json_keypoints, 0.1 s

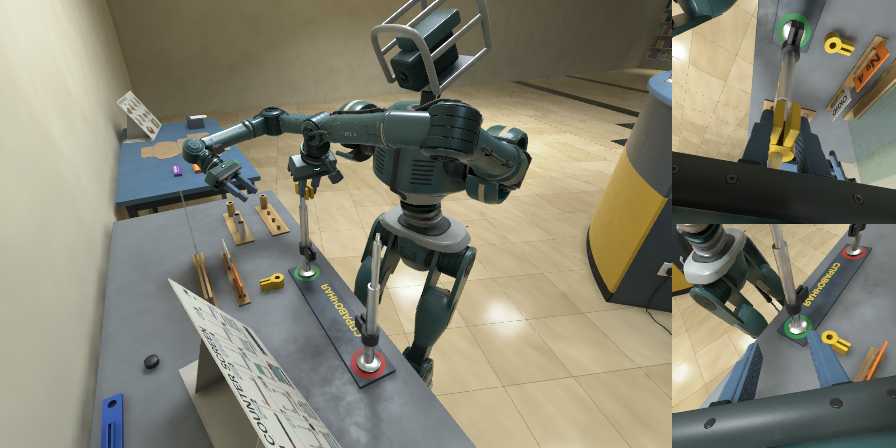R 348 -392 260, -33 76 -56, 92 39 -1, 48. L 302 -176 323, -15 -40 -91, 94 -34 -1, 23. Base. Camera 862 435 721, -63 -57 -52, -67 74 0
{"right": {"points": [388.3, -483.6, 326.6, 317.1, -405.7, 260.1, 379.8, -378.9, 259.3]}, "left": {"points": [320.4, -128.4, 431.3, 322.8, -183.2, 322.4, 282.2, -168.5, 322.7]}, "base": [0.0, 0.0, 0.000]}

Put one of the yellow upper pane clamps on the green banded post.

{"right": {"points": [388.5, -483.4, 326.5, 317.3, -405.5, 260.0, 380.0, -378.7, 259.2]}, "left": {"points": [319.9, -127.7, 397.1, 311.7, -178.4, 288.2, 292.5, -171.5, 288.3]}, "base": [-0.2, -0.2, 0.000]}
